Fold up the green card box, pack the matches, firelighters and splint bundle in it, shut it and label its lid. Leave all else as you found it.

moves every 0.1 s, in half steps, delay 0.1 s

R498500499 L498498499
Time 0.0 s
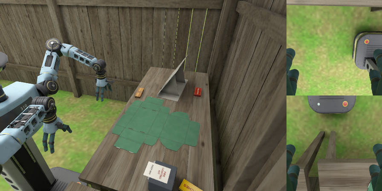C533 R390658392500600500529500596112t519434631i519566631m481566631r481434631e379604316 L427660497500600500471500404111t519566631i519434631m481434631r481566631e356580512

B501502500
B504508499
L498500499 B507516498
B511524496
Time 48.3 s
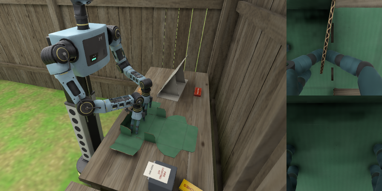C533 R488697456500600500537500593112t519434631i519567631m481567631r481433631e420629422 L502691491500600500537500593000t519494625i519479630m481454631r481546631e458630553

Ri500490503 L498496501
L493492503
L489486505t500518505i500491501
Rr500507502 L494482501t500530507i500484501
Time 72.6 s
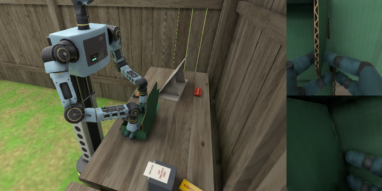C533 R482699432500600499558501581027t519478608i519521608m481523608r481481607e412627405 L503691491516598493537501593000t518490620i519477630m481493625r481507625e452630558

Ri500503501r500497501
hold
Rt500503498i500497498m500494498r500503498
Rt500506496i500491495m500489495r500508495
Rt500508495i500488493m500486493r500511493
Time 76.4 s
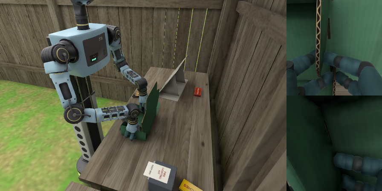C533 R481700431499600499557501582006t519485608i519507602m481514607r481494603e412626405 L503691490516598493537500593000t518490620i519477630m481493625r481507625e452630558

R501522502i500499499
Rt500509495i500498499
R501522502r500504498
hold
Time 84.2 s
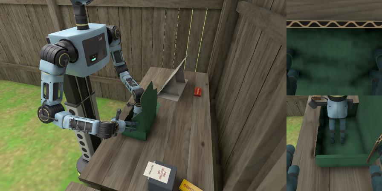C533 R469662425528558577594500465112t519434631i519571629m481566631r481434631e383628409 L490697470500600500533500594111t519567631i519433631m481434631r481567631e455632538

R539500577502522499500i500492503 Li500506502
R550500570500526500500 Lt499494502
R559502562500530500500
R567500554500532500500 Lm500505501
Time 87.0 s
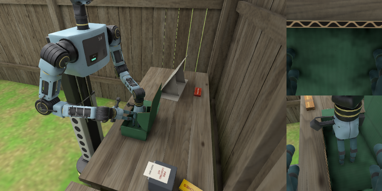C533 R468662448540558571587500451112t519434631i519567631m481566631r481434631e372627425 L490697470500600500533500594111t518566632i519434631m481434631r481566631e455632537

R478498490496502500500 L499476503t500487500i500513500m500513500r500487500
R462494482489500496500 L498434501t500488500i500512500r500488500e493502503
R465492485479484492500 L497392499t500489500i500512500m500513500r500489500
R478496494471464488500 L497370503t500490500i500511500m500511500r500490500
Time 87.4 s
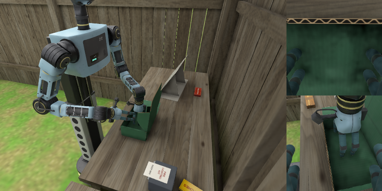C533 R465662446541560569587498451112t519434631i519567631m481566631r481434631e368626425 L490692470500600500533500594093t518554632i519445631m481445631r481555632e455632538

R493500503465448489500 L502382521t500490497i500511498m500511496r500489498
R505502507462440488500 L514406542498500501500t500490492i500511493m500512490r500489494
R508502508460438489500 L531440576494500502500t500487486i500512487m500515485r500488488
R508502508460436489500 L542468604493500503500t500484484i500516483m500515484r500484483
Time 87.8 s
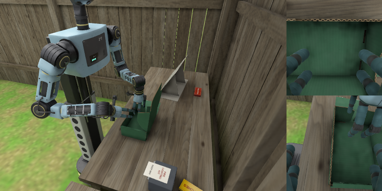C533 R463662446529568567595486473112t519434631i519567631m481566631r481434631e371626417 L490675472500600500533500594071t519544629i519456630m481457628r481545630e455632540

R507502510460436489500e569508453 L548488623491500504500t500487486i500514485m500513487r500486485
R508504509460436489500e573506462 L549498629489500505500t500491490i500511489m500509490r500489488
R516506511461438486500 L548506627481500506500t500492494i500509493m500508494r500492492e479478598
R523510512461438486500 L546512622475500508500t500491498i500508496m500508497r500492496e472474592
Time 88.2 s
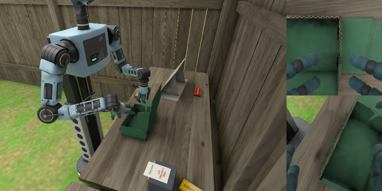C533 R464663447510582556596477516112t519434631i519567631m481566631r481434631e382627409 L498672492497600493533507594037t519526611i519473612m481474611r481527612e455631554

R533512516462438488500 L543518616468500512500t500496499i500508498m500503499r500492498e466472584
R542516517460436489500 L538522608464500513500t500496500i500503499m500505500r500498499e468472573
R547518519460436487500 L527516578471500508500t500497499i500504498m500504498r500496498
R549518518460436487500 L515510546t500492496i500510494m500511494r500490494
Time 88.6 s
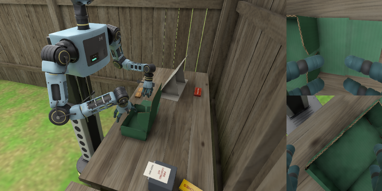C533 R470665449499592539583478552112t519434631i519567631m481566631r481434631e396628405 L505675509490597476532526591023t519520609i519480609m481479609r481521609e450627568

R547518519461438486500 Lt500498499i500504498m500503498r500496498
R546520517461438486500 L500500504t500501501i500500501m500500501r500499501
R547520519461438486500 Lr500503503
R545526518462440488500
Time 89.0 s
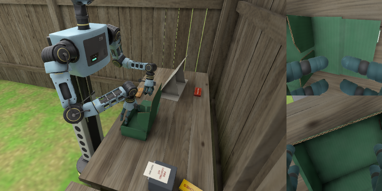C533 R478669452496598517558488581112t519434631i519567631m481566631r481434631e411627406 L506676513490595471532531590016t519517608i519484607m481484607r481516607e448625571

R534552514472454490500
R522582510480468493500
R511610504
R501622502
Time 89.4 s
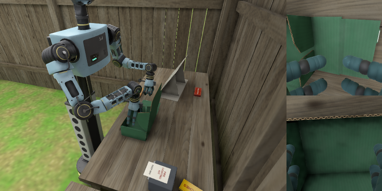C533 R483678454498600501535500594112t519434631i519567631m481566631r481434631e421625409 L506676513490595471532531590019t519518609i519482609m481483609r481518609e448625571

R497606499
R496582500501500497500
R496558500
R496542500
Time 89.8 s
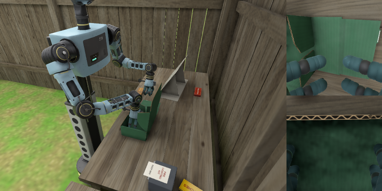C533 R484694454499600499533501594112t519434631i519567631m481566631r481434631e421626412 L506676513490595471532531590019t519518609i519482609m481483609r481518609e448625571

R494526496
R491514493
R480512483t500501500
R468512472
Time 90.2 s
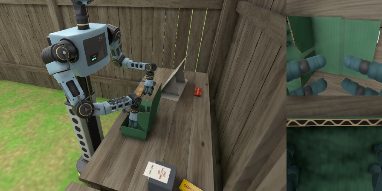C533 R483697454500600500533500594112t518434631i519567631m481567631r481434631e421626413 L506676513490595471532531590019t519518609i519482609m481483609r481518609e448625571

R458512464i500498501
R454510459i500497501m500497501r500499499 L499500498
L502514510498500501500
R480512485i500495502m500496501 L508530525494500502500
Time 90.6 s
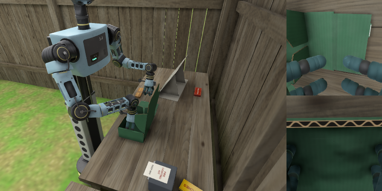C533 R479697449500600499533501594112t518435631i519569630m481568630r481435631e417626409 L506676513490595471532531590019t519518609i519482609m481483609r481518609e448625571

R491514495 L512544538491500504500
R495516498t501499500i500495502m500495502r500498500 L513546540488500503500
Ri500494502 L509534531
Rr500499500
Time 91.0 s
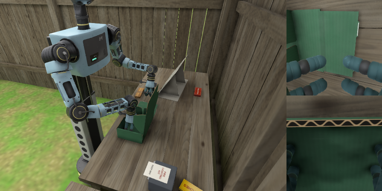C533 R478697448500600500533500594112t518433631i519568630m481567630r481434631e415626407 L508682519488593466531536588019t519518609i519482609m481483609r481518609e448624573

Ri500495502
Ri500495502m500496502
L499500498
Rt500501501m500495502
Ri500494503 L499506498
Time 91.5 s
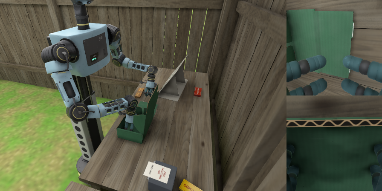C533 R478697448500600500533500594112t519433631i519567630m481567631r481433631e415626407 L509684520488593465531537587019t519518609i519482609m481483609r481518609e447624573

L501540502
Rm500495502r500500501 L502576506
Rt501502501 L503586507500498500500
Rt501502500i500494502m500495502r500501500 L501576506
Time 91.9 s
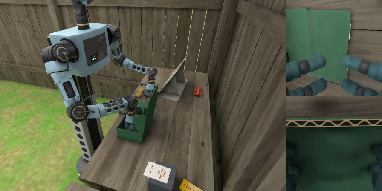C533 R478697449500600500533500594112t518433631i519567631m481567631r481433631e415626407 L509691521488593465531537587019t519518609i519482609m481483609r481518609e448625572

Rr500501500 L499554503
Ri500493502 L499538498
L496522491
Rt500502501m500494502 L494512485
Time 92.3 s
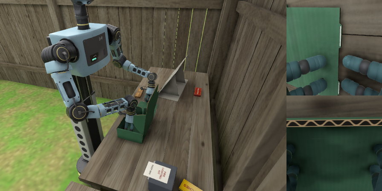C533 R478697448500600500533500594112t519433631i519567631m481567631r481433631e415626407 L509700522488593465531537588019t519518609i519482609m481483609r481518609e449626570

L493504479e496508486
Rr500502501 L492500477
Rt500503501 L494490481
L494478487
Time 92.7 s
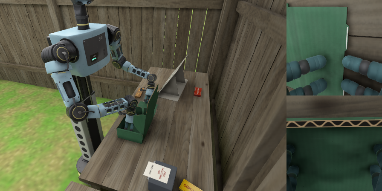C533 R478697449500600500533500594112t518433631i519567631m481566631r481433631e415626407 L508701519488593465531537588019t519518609i519482609m481483609r481518609e448627568

L494466487
Ri500492503 L494456485
L492448475
Rt501503502r500503501 L488442466r500498499
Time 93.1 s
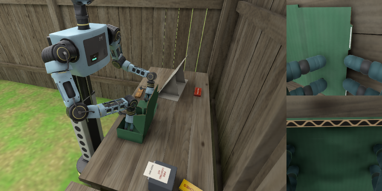C533 R478697448500600500533500594112t518433630i519566631m481566631r481433631e415627407 L508696518489593465531537588021t519520610i519482609m481483609r481520610e448626569

Rt501504502m500494502 L482442453t500497499r500497499
L479444441
R494516496m500495502 L475454432t500496499r500496498e497510477
Rt500505502r500505502 L471464423e496514469
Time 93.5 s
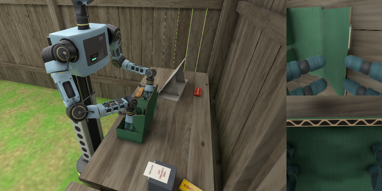C533 R478697448500600500533500594112t519432631i519565631m481565631r481432630e415626407 L506688514489593466531536588021t519520609i519482609m481483609r481520609e447626570

Rt500506502 L470480415t500497500e497516462
Ri500494502 L469492413r500499501e498518460
Rm500496502r500506502 L469506418t500501502r500501502e497516458
Rt500506502 L473512427t500503503r500502503
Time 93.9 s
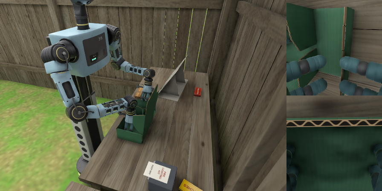C533 R478697448500600500533500594112t519433631i519566631m481566631r481433631e415626407 L502682500488593466531536588015t519514606i519482609m481483609r481514606e447628565

L480494448498500501500t500504504r500504504
Ri500493503r500505502 L490472476t500505504
L506464519491500504500t500504503r500503502
Rm500494502 L520470557485500506500t500502501r500501500
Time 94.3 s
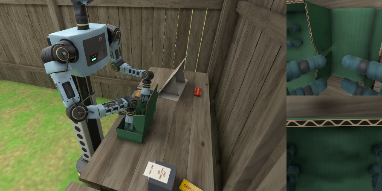C533 R477697448500600500533500594112t519434631i519567631m481567631r481434631e415626407 L499681493488593465531537588019t519518610i519482609m481483609r481517610e447630560

L532486589478500509500t500500499e492482547
L539500605472500510500e492480547
L542518613467500510500e498482540
L539530607465500511500
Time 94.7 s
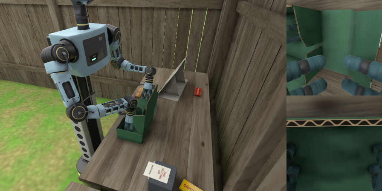C533 R477697448500600500533500594112t518434631i519566631m481566631r481433631e415626407 L503679506483587454529549582020t519519610i519482609m481483609r481518609e446628566

L529528579473500507500
Rt501506503r500506503
hold
hold
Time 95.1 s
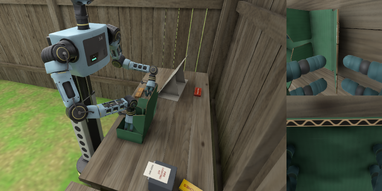C533 R478697448500600500533500594112t519433631i519566631m481566631r481433631e415626407 L508682518480579442526561574020t519518609i519482609m481483609r481518609e447626570

Ri500493502 L500500500
Rt500506502
L498502496t500505499i500494500m500494500r500506499
Rr500507502 L495518489497500503500m500493500
L493534479494500502500t500505500m500494500r500506500
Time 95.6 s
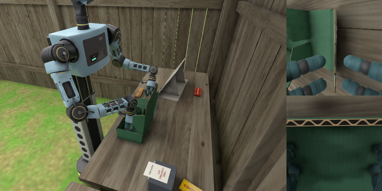C533 R478697448500600500533500594112t519434631i519566631m481566631r481433631e415626407 L508683518480579442526562574024t519521609i519480609m481480609r481520609e447626571

L490540472494500502500i500497500r500503500
Rt500506502 L489540470
L489538470
L490534472
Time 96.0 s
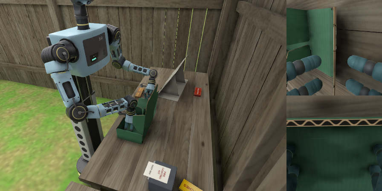C533 R478697448500600500533500594112t519434631i519566631m481566631r481434631e415626407 L506689514479577440526564572031t519524609i519476609m481476609r481524609e447627568

L493524479
hold
Ri500492503
hold
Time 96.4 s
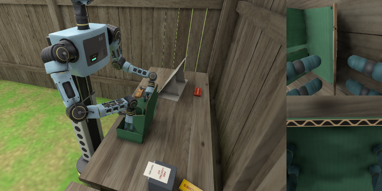C533 R477697448500600500533500594112t519434631i519566631m481566631r481434631e415626407 L505692511479577440526564572032t519524609i519476609m481476609r481524609e447628566

hold
Rr500507502 Lt500495500i500505500m500505500r500495500
hold
Rt500506501 Lt500495500i500505500m500505500r500495500
Lt500495500i500505500m500505500r500495500
Lt500495500i500505500m500505500r500495500
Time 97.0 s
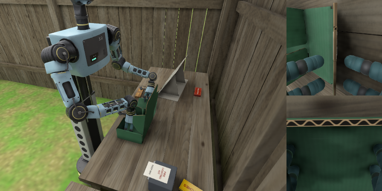C533 R477697448500600500533500594112t519434631i519566631m481566631r481434631e415626407 L505692511479577440526564572023t519519609i519480609m481480609r481520609e447628566

Rt500506502 Lt500495500i500505500m500505500r500495500
Lt500495500i500505500m500505500r500495500
Rm500494502 Lt500495500i500505500m500505500r500495500
Rr500507503 Lt500495500i500505500m500505500r500495500
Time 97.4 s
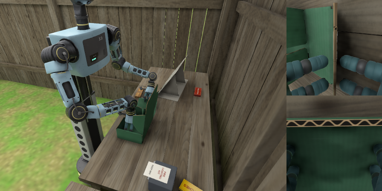C533 R477697448500600500533500594112t519434630i519566631m481566631r481434631e415626407 L505692511479577440526564573012t519514609i519485609m481485609r481515609e447628566

Rt500506503 Lt500495500i500505500m500505500r500495500
Lt500495500i500505500m500505500r500495500
Lt500495500i500505500m500505500r500495500
Rt500506502 Lt500500499i500500501m500503500r500495500
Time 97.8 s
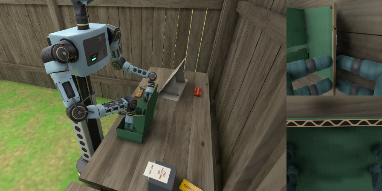C533 R477697448500600500533500594112t519434631i519566631m481566631r481434631e415626407 L505692511479577440526564573002t519509609i519490609m481490609r481510609e447628566

Lt500498497i500504497m500503497r500497497
Rt500505502 Lt500493494i500510491m500510491r500491492
Lt500489490i500516484m500515485r500486485
Rr500508503 Lt500489491i500516485m500516485r500485485
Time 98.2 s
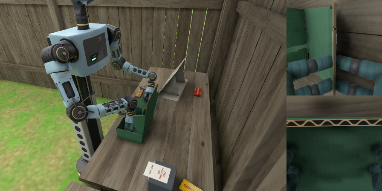C533 R478697448500600500533500594112t518434631i519566631m481566631r481434631e415626407 L505692511479577440526564572000t519506608i519493608m481493608r481507608e447628566

Rm500494503 Lm500515487r500486487
Lt500491493
L499498498504500498500
Ri500491503 L495482489521500493500
Rm500494502 L493464479542500486500
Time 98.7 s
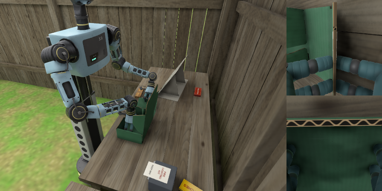C533 R478697448500600500533500594112t518434631i519566631m481566631r481434631e415626407 L505692511479578441526563573000t519506607i519493607m481493607r481506607e447628566

L488446468555500481500
Ri500492503 L484438459559500479500e503504492
L483436451555500481500
L481438445549498481500
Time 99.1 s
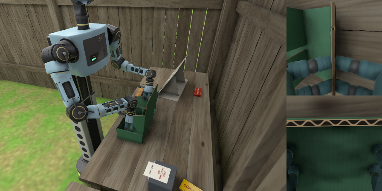C533 R478697448500600500533500594112t518434631i519566631m481566631r481434631e415626407 L504685506487593465531537587000t519506607i519493608m481493607r481506607e446627567

L481444441543498484500
L479448437539500485500
L478456433536500487500
Rt501505502 L476464430532500488500
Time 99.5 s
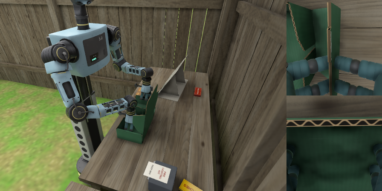C533 R478697448500600500533500594112t518434631i519566631m481566631r481434631e415626407 L501676498496599489533512594000t519506607i519493608m481493608r481506607e451630561

L475474426527500491500
L473482422523500492500
Rm500494502 L472490420519500494500t500491494i500516485m500516485r500486488
Rm500494501 L474496424515500496500
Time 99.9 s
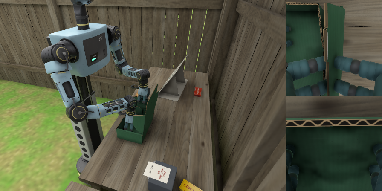C533 R478697448500600500533500594112t519434631i519566631m481566631r481434631e415626407 L497672488502600505533495594000t519506607i519492609m481493609r481506607e456631549

Rt500505501 L480500443
L488504466
Li500517483m500516483
hold
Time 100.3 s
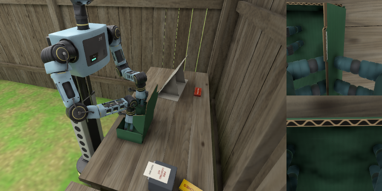C533 R477697448500600500533500594112t519434631i519566631m481566630r481434631e415626407 L494670480504599511532488594000t519506607i519492609m481492609r481506607e458632540

Rm500495502r500509502
hold
Rt500504502 Lt500493496i500513488m500513488r500489492
Rm500495503 Lt500498498i500505496m500505496r500496497
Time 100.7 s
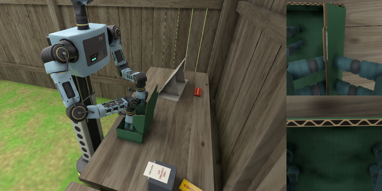C533 R477697448500600500533500594112t519434631i519566631m481566630r481434631e415626407 L494670479504599511532488594000t519506607i519492609m481492609r481506607e458632539

Rr500508503 L498502496t500501500i500499500m500499500r500501500
L498482494t500503500i500497500m500497500r500503500
L497456488496502500500t500505500i500495500m500495500r500505500e562484517
Rm500494502 L501442502492502501500t500517501i500483499m500483499r500517501e596468546
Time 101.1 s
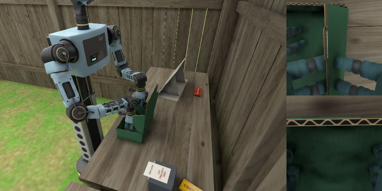C533 R477697448500600500533500594112t519434631i519566631m481566631r481435631e415627407 L494669479504599510532489594002t519509607i519490610m481490610r481509608e458632539

L508444525487500506500t500517501r500518501e584468568
Rr500507503 L520466567473500514500t500511501i500489499m500489499r500513501
L533488603457500521500r500505500
L543504630447500523500
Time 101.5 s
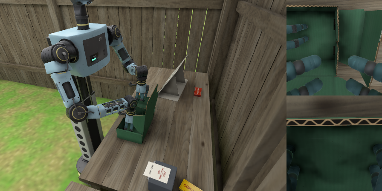C533 R477697448500600500533500594112t519434631i519566631m481566631r481434631e415627407 L496662483501600501533499594032t519524609i519476609m481476609r481525609e469628548

L547510641440500522500e433446673
Rt500504502 L544532623441500519500e424448637
Ri500492502 L537558595442500516500e428462590
Rt500504502 L522580551450498515500e441486540
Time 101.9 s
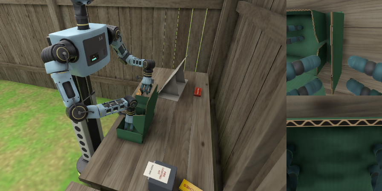C533 R478697448500600500533500594112t519434631i519566631m481566631r481434631e415626407 L501664501489596473532529590032t519524609i519476609m481476609r481524609e460621575

L507588512457498512500e457508501
L493574473469498509500
L480552443480498504500
L474530424486498504500
